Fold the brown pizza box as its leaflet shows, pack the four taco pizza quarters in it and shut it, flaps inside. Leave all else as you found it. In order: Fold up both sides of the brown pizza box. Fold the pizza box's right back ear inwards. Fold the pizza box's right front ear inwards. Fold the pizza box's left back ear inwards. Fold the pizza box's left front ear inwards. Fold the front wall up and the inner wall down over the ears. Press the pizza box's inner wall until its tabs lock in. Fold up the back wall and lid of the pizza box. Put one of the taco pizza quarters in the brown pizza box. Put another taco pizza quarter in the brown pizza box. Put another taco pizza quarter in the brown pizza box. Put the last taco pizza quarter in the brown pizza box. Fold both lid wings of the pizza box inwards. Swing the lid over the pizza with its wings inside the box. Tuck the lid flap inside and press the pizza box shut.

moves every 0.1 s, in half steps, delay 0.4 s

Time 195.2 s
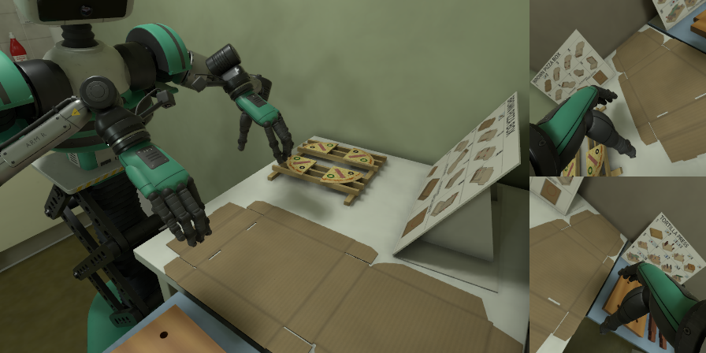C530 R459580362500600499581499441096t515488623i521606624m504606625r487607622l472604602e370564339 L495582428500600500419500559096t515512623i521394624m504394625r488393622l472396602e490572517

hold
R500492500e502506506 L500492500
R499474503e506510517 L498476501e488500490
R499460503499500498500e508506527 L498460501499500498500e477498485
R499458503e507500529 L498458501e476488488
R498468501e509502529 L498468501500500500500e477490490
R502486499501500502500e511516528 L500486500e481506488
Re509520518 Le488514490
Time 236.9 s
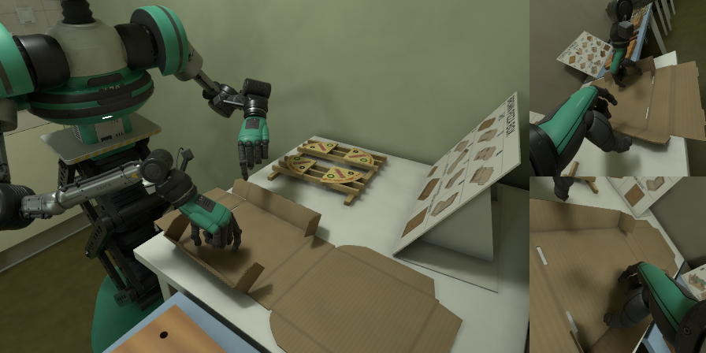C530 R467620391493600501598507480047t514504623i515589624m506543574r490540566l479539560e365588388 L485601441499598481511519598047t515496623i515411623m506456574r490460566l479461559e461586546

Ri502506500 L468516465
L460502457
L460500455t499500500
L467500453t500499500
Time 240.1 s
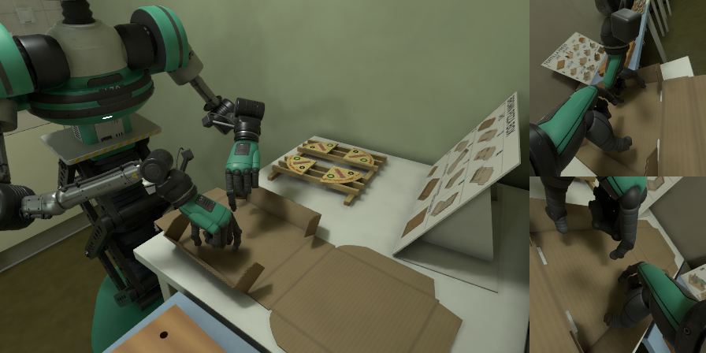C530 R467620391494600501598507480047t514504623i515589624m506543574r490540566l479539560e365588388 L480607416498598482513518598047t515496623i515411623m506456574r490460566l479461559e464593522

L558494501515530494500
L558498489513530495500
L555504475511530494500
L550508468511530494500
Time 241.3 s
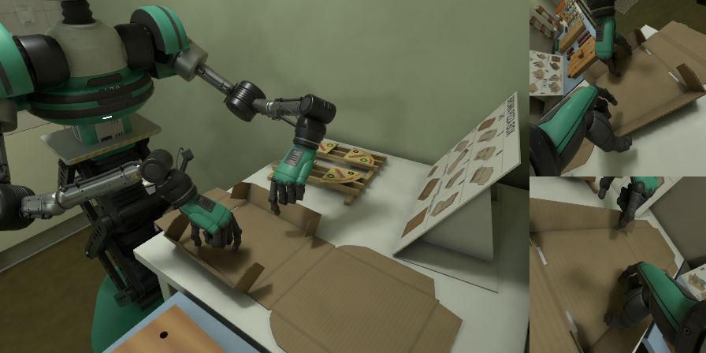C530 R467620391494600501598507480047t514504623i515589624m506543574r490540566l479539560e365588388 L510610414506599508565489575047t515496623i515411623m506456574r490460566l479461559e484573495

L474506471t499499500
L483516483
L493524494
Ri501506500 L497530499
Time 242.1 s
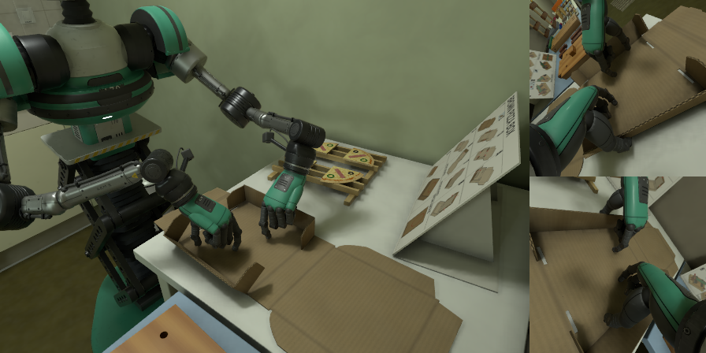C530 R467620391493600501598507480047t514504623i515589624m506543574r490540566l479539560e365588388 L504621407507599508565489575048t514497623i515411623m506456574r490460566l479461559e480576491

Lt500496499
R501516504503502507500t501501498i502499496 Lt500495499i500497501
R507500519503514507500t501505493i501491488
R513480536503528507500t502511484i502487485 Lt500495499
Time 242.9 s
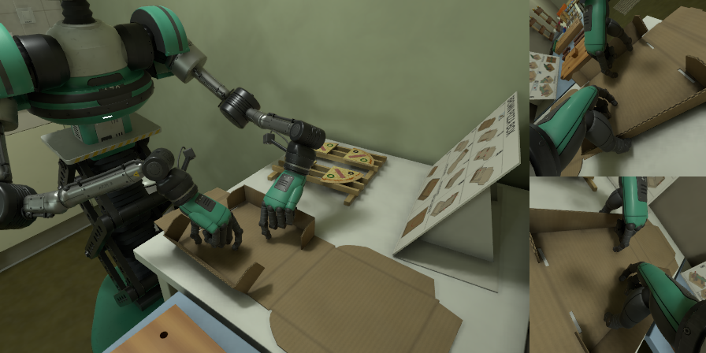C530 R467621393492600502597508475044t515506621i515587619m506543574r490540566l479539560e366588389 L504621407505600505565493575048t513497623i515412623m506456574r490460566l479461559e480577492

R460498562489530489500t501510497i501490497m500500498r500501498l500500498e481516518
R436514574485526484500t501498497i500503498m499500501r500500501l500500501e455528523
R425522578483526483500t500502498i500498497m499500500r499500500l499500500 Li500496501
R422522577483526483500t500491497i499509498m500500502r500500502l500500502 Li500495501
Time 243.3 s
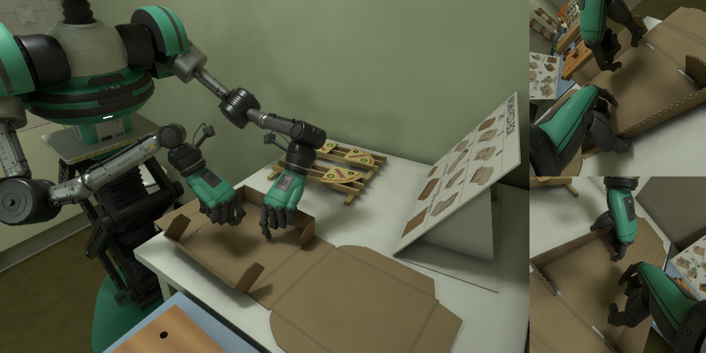C530 R470612403492600504586509450022t516521612i516573612m506543573r490540565l479539559e374590395 L504621408505600505565493575047t513496623i515412624m506456574r490460566l479461559e480577492

R424522576483524483500
R430528574482522481500
R450542553482516481500e450524555
R471552530481510484500e452518548
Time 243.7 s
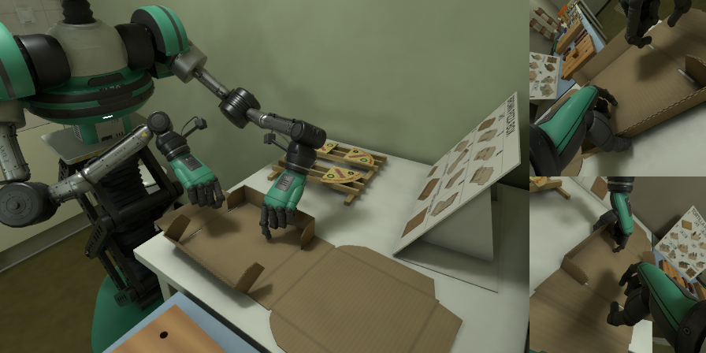C530 R458613419504600494574493433022t516521609i516573608m506543573r490540565l479539559e367595400 L504621407505600505565493575047t513495623i515411624m506456574r490460566l479461559e480577492

R487538511488504492500
Lt500496500i501496500
hold
Li501496499
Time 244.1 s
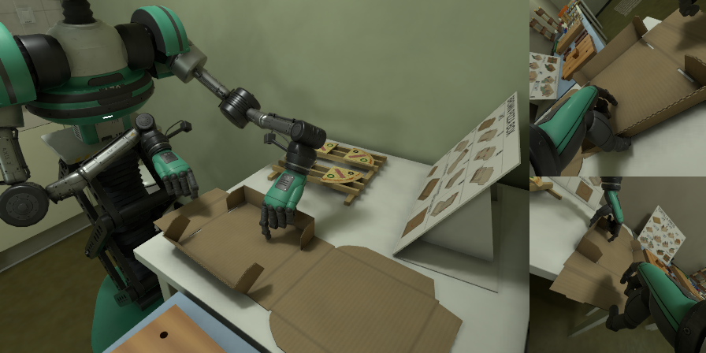C530 R444619433517596480559474424029t516516607i516578608m506543574r490540566l479539560e357601410 L504621407505600504565494575046t513495623i515411624m506456574r490460566l479461559e480577492

R503502497
R503502497500500500500
R504506494
R505514492 Li500496501
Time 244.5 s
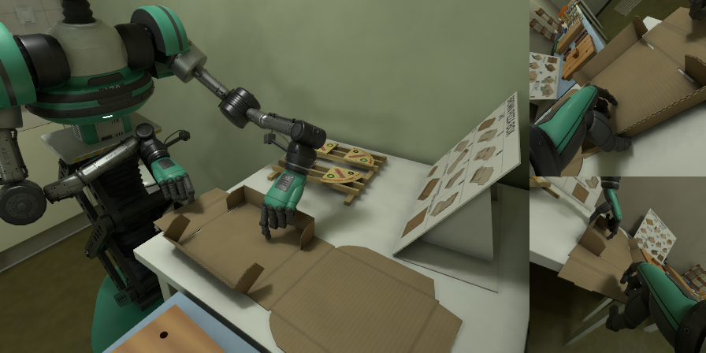C530 R442623435520594474557467425030t516516607i516578608m506543574r490540566l479539560e353602413 L504621407505600504565493575047t514495623i515411624m506456574r490460566l479461559e480577492

R507520491
R510522492501500502500
R513518489
R519508482
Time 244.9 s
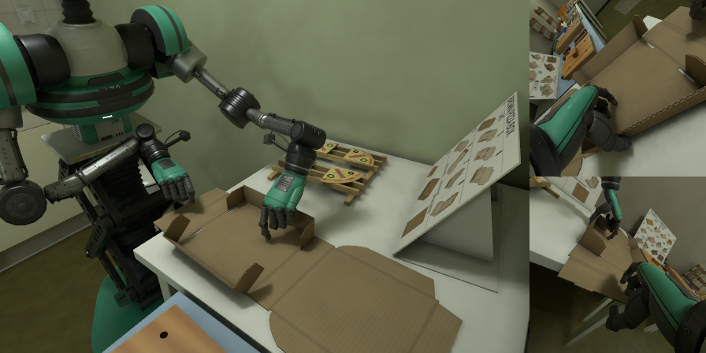C530 R442624435520594474557467425030t516516607i516578608m506543574r490540566l479539560e353602413 L504621407505600505565493575047t514496623i515411623m506456574r490460566l479461559e480577492

R523502476
R524502474
R518492474506502504500 Li500496501
R506472476514504510500
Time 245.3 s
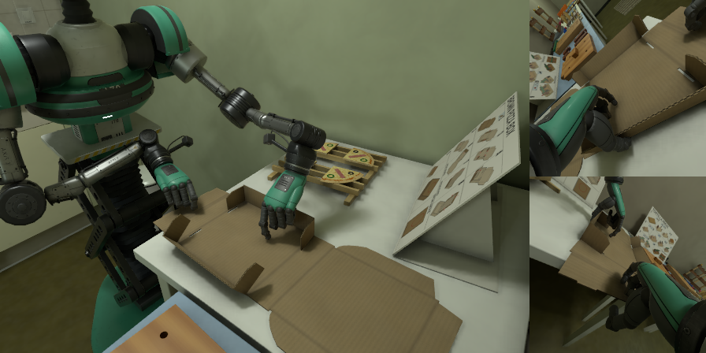C530 R444628434519595474557467425030t516516607i516578608m506543574r490540566l479539560e353602413 L504621407505600505565493575047t514496623i515411623m506456574r490460566l479461559e480577492

R496458474520506514500
R491456469521506516500e512498493 Lt500496500i500495501
R491458465520508514500t499501500e516496492 Li500496501
R493462460517512511500
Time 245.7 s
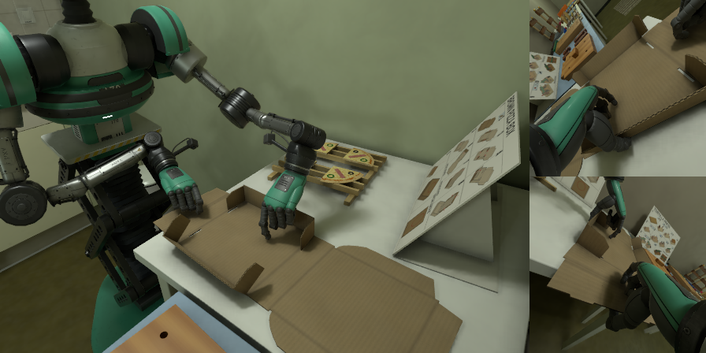C530 R448627429518595475557469424030t516516607i516578607m506543574r490540566l479539560e355601412 L504621407505600505565493575047t514496623i515411623m506456574r490460566l479461559e480577492

R494464457514516510500t499501499
R496468456512516508500
R497470454509518507500t499501499
R499472451508518505500 Li501498501
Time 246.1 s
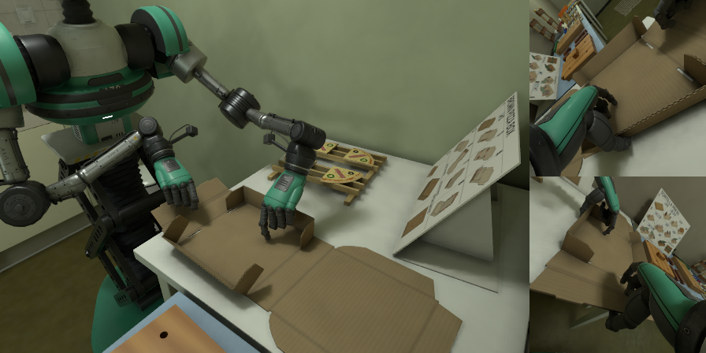C530 R446618424508599489555486418030t517515607i516578607m506543574r490540566l479539560e357601411 L504621407505600504566494575047t514495623i515410624m506456574r490460566l479461559e480577492

R504474449505518502500t499501499e516502520
R508478448503518501500e516508541 Li501498500
R508482448503520501500t499502499e520508546 Lt500498501
R508484448501520502500e524504536 Li501498500
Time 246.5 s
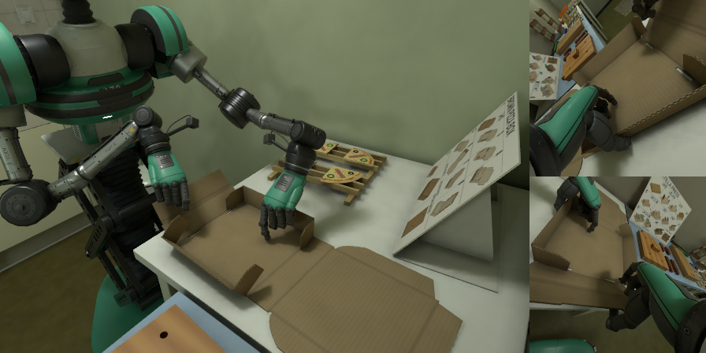C530 R444611416501600497545497411030t516516607i516578607m506543574r490540566l479539560e361600411 L504621407505600504566494575047t514495623i514410624m506456574r490460566l479461559e480577492

R508488459500514500500t500501499e521500522 Li501499500
R507496478500506500500 Lt500497500
Li501499501
hold
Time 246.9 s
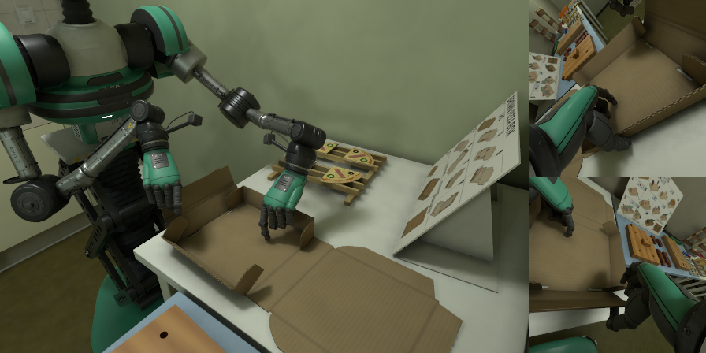C530 R444606405500600500532500405029t515516607i516578607m506543574r490540566l479539560e365601417 L504621407505600504565494575047t514495623i515410624m506456574r490460566l479461559e480577492

R503502497t501499500 L500530504
Rt501498501i500501502m500500501 Li501499501
Rt503495508i500507510m499501512r500499505l501499501
Rt501487515i502517517m498512533r499501525l501497513
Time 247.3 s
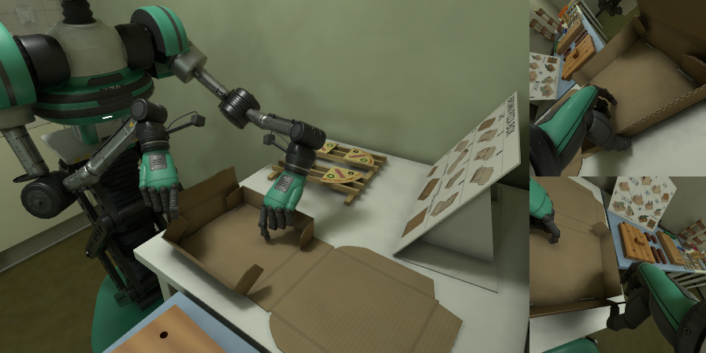C530 R445604400500600500526500403028t515517606i516578607m506543574r490540566l479539560e367601420 L504621407505600504565494575047t513496624i515410623m506456574r490460566l479461559e480577492

Rt499479515i503521514m498542547r497526550l499509537 Li501500501
Rt498478509i504516507m499555539r496557550l493542547
Ri504507501m500546518r498559530l491563530 Lt500496500
Rt502494500i503505499m500528502r500543506l494552507
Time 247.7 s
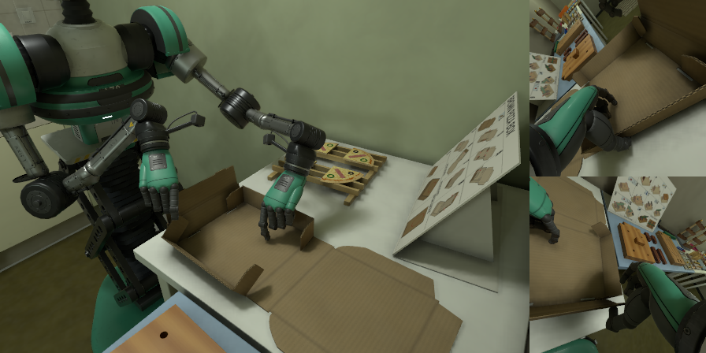C530 R445604400500600500526500403035t516513611i516582614m506543581r490540569l479538561e367601420 L504621407505600504565494575047t513496624i515410624m506456574r490460566l479461559e480577492

Rt502497499m500513499l499527494
Rt503499500r500509498l501510496
Rt502499500r500504499 Lt500496500i502500501
Rt502500500l500504498 Lt500495500
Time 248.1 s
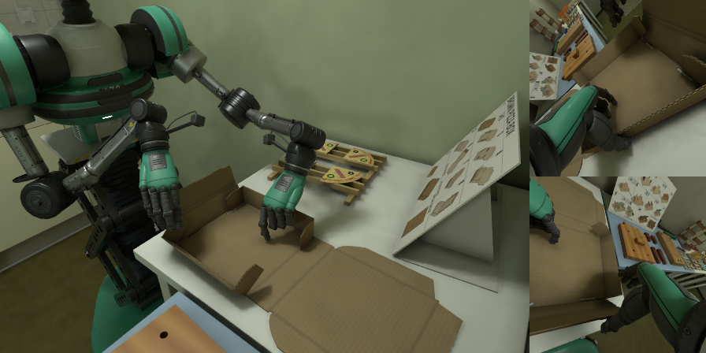C530 R445604400500600500526500403096t513488623i520602625m504597626r487594624l472586610e367601420 L504621407505600504565494575047t513496624i515410624m506456574r490460566l479461559e480577492

Li502501501
R496506491506504500500t502502501
R483512479520510497500t503502501 Lt500495500
R475516473530514495500t501503501
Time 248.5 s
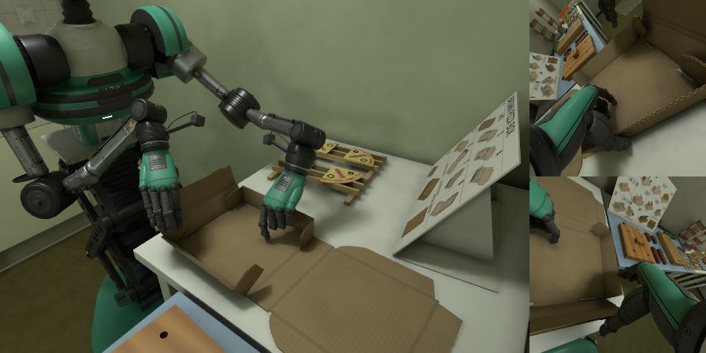C530 R445604400500600500526500403096t515485622i521602625m504606625r487606621l472602604e367601420 L504621407505600504565494575047t513495624i515410624m506456574r490460566l479461559e480577492

R478518476534512494500t500504501 Lt500494500
R487518483533508492500t499504501
R494516489533502492500e492502514
R505514496526492495500t499503501e496500489 Li501502502
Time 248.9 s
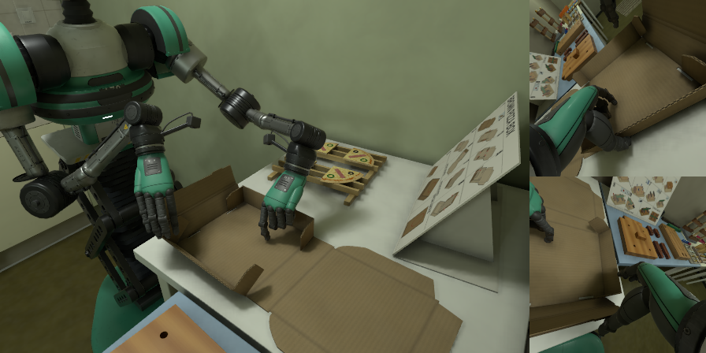C530 R442605399502600509522509403096t517485622i521602625m504607625r487607621l472605602e366602421 L504621407505600504565494575047t514495623i515410624m506456574r490460566l479461559e480577492

R518512502515478499500e500496466
R531512503509472501500t499503501i503502500e506492453 Lt501493500
R541514501507472502500i505501500e511488449 Li502502501
R548516492508478503500t500503500i508501500e516486451
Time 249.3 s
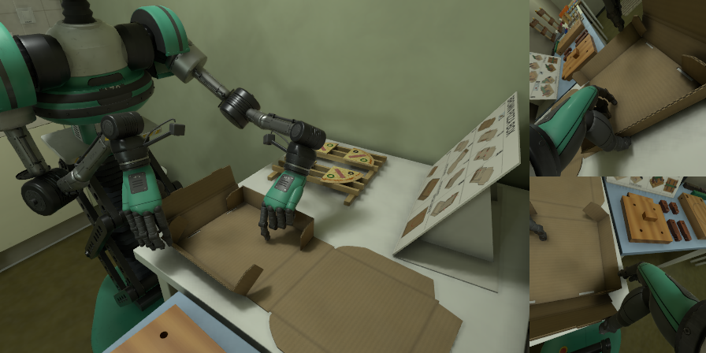C530 R439608397509594533519530407096t516488623i520604625m504607625r487607621l472605602e364603426 L504621407505600504565494576047t513495623i515410624m506456574r490460566l479461559e480577492

R545510479i503501500m503498501e522482451 Li503501500
R540500470504498500500e523480453 Lt501492499
R535498469504502500500t503502500i501500500m502499500e522480455
R534498470503504501500t503502501i499499501e520478456 Li502503501
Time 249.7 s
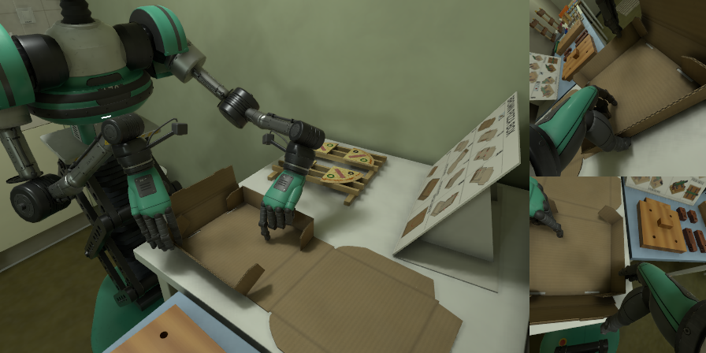C530 R444608397503593537534534412096t514488623i520605624m502608625r487607621l472605602e364601417 L504621407505600504565494575047t513495623i514411624m506456574r490460566l479461559e479577492

R534500470t502501500e517476459 Lt501492500
R534502472498504501500e516476462
R535508474492506501500t502502501e514476463 Li502505502
R534514476484508504500e514476465
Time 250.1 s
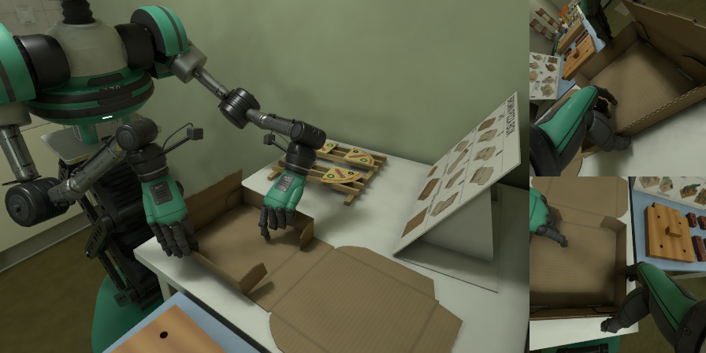C530 R452608392502591540535537414096t515491623i522605624m504606626r487607621l472605602e369597407 L504621407505600504565494576046t514494623i515409623m506456574r490460566l479461559e480577492

R533522479477508507500t508505502e518478474
R527528487471506509500t510507502i499502499e520490497 Lt501491500i502505501
R518532497469508509500t511507502i499504499e520500514
R508536505471510507500t514507502i498507498m499500500
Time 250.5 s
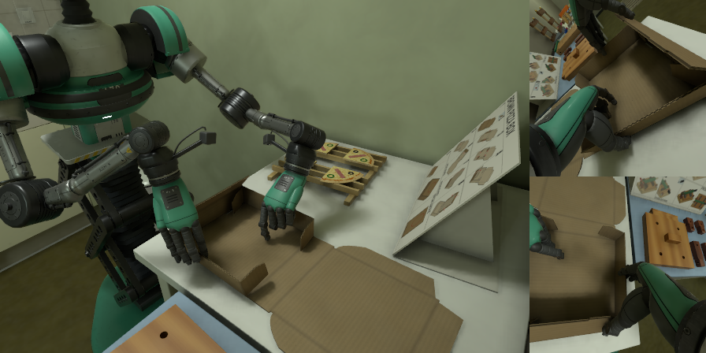C530 R458609387502593537532534412096t510486621i522604624m504606625r487607621l472605602e372592398 L504621407505600504565494576046t514494623i515409624m506456574r490460566l479461559e480577492

R499542509475512501500t517505502i497509497 Li503506501
R490546512476514492500t521504503i496511496
R480552514474514482500t523505503i495512495
R474554516472510476500i494512495 Li503508502
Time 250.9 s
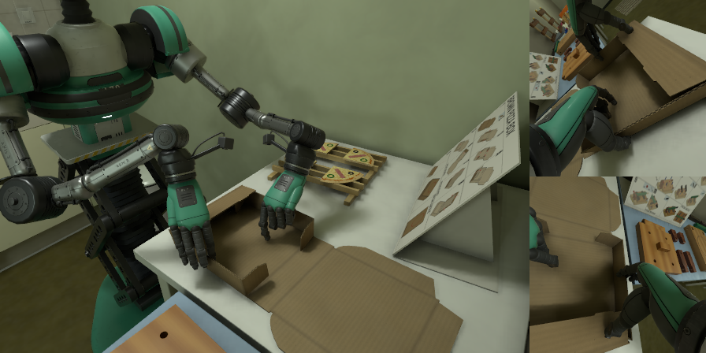C530 R462612385498598519528519406096t505487621i524599626m505606625r487607621l472605602e377589396 L504621407505600504565494576046t513494623i514409624m506456574r490460566l479461559e479577492

R505504496501500502500t525515506i493510496m500497500r500497500l500498501 L505504496500500500500t502492500
R512506491503500507500t523517506i493510496 Li502510501
R512508491i493505497l500498501 Li500508500
Rt504506502i496502499m501498500r500499500 Li500505500
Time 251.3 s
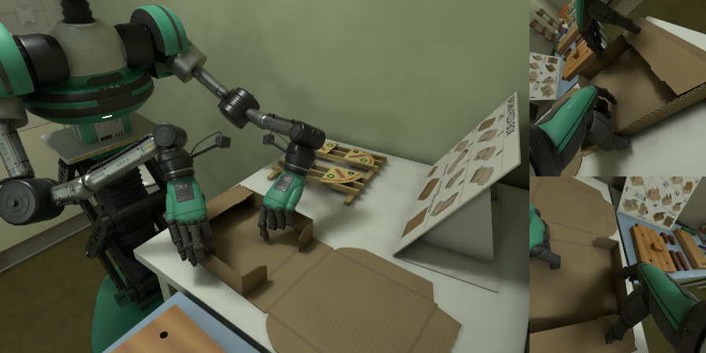C530 R461612387507599510526508404096t504479618i526600626m504606625r487607621l472605602e374591397 L503621407505600504565494575045t513492623i515408623m506456574r490460566l479461559e479577492

Rt502504501 Lt499495499
Rt500504501 Li499503500
R498510501m502499500 Lt500497500
Rt499504500i497504498 Lt500497500i498502500
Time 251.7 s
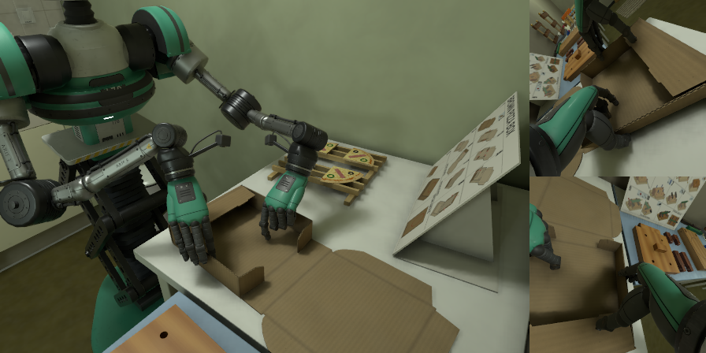C530 R462611387504599515528513405096t524490623i521604625m503603625r487604621l472602603e374591397 L504621406504600503565496575040t515489623i517413624m506456574r490460566l479461559e480577492

R496506501492502501500t498504500m502499500 L501508502506502498500i498501500
R496502501490502502500t496504500 L500514504507502497500i498500500
R496500501489502500500t495504501m502498500 L500520506509504495500
R496498501489502500500t494504501i498505498 L502526510511504494500i499499499
